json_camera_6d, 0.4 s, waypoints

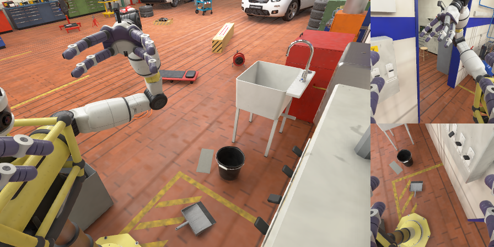R -194 130 263, 56 27 78, 55 58 -60, 202, tips 29 -117 235, 29 116 235, -29 116 235, -29 -116 235. L -215 -186 594, 6 68 -73, -100 6 -2, 202, tips 29 117 235, 29 -117 234, -29 -117 234, -29 117 234. Camera 1775, -7 -78 -62
{"right": {"position": [-0.194, 0.130, 0.263], "rotation": [0.613, -0.770, -0.179, 0.555, 0.581, -0.596], "gripper": 0.202, "thumb": [0.029, -0.117, 0.235], "index": [0.029, 0.116, 0.235], "middle": [-0.029, 0.116, 0.235], "ring": [-0.029, -0.116, 0.235]}, "left": {"position": [-0.215, -0.186, 0.594], "rotation": [-0.027, -0.729, -0.684, -0.998, 0.059, -0.023], "gripper": 0.202, "thumb": [0.029, 0.117, 0.235], "index": [0.029, -0.117, 0.234], "middle": [-0.029, -0.117, 0.234], "ring": [-0.029, 0.117, 0.234]}}

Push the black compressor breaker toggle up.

{"right": {"position": [-0.194, 0.130, 0.263], "rotation": [0.613, -0.770, -0.179, 0.555, 0.581, -0.596], "gripper": 0.202, "thumb": [0.029, -0.117, 0.235], "index": [0.029, 0.116, 0.235], "middle": [-0.029, 0.116, 0.235], "ring": [-0.029, -0.116, 0.235]}, "left": {"position": [-0.215, -0.186, 0.594], "rotation": [-0.027, -0.729, -0.684, -0.998, 0.059, -0.023], "gripper": 0.152, "thumb": [0.029, 0.058, 0.251], "index": [0.029, -0.095, 0.243], "middle": [-0.029, -0.095, 0.243], "ring": [-0.029, 0.095, 0.243]}}
